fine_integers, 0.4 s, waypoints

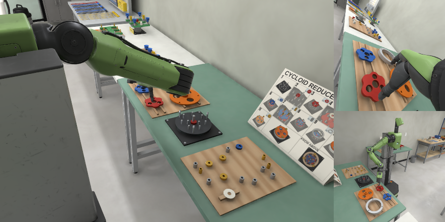R 421 -588 935, 19 -25 -95, 68 -66 32, 67, tips 15 -9 124, 15 103 125, 6 43 74, -10 41 66. Base. Camera -567 -70 1570, 71 -42 -56, -50 -87 2
42082,-58803,93481,26071,10847,1181,6739,1487,-926,12390,1546,10284,12468,591,4342,7407,-1019,4072,6564,0,0,0

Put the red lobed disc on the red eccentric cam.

42635,-59005,91662,29399,3178,189,6739,1489,-924,12391,1544,10267,12473,593,4322,7457,-1017,4072,6510,-3,0,0
